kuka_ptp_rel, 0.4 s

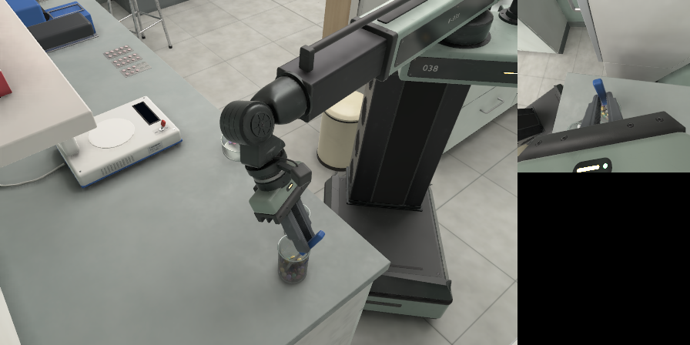R joints 39 183 26 -97 -103, 645 -334 126, 19 42 -89, 91 -41 0, 15. Torso joints 734. Camera 1092 -348 767, -68 -11 -72, -14 99 -1

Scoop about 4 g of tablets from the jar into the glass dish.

PTP_REL {A1 -0.05, A2 0.2, A3 0.01, A4 0.02, A5 0.05}
GRIP(0.0)
SET_torso({t1 3.2})
